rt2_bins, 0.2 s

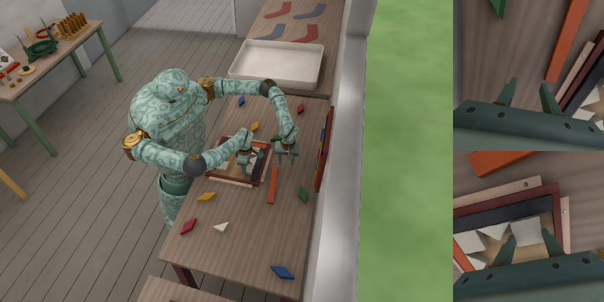R 445 90 46, 0 0 -100, 34 -94 0, 53. L 597 221 57, 0 1 -100, -90 -43 0, 47. Base. Camera 1051 -672 1242, -46 49 -74, 79 61 -9

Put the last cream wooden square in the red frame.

0 128 128 122 128 128 128 145 128 128 128 128 128 128 147 128 128 128
